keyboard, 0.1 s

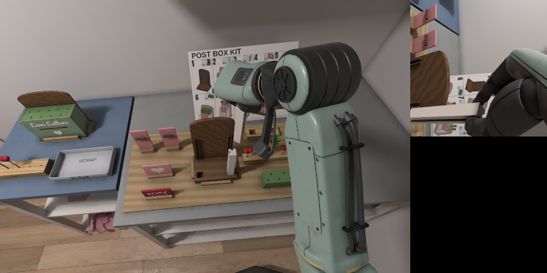R 71 363 348, 28 86 43, -80 -4 60, 6, tips 19 38 148, 21 73 150, 9 53 76, -13 51 67. Base. Camera 1506, -4 82 58, 100 5 0

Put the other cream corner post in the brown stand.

> a18 s9 q4 x6
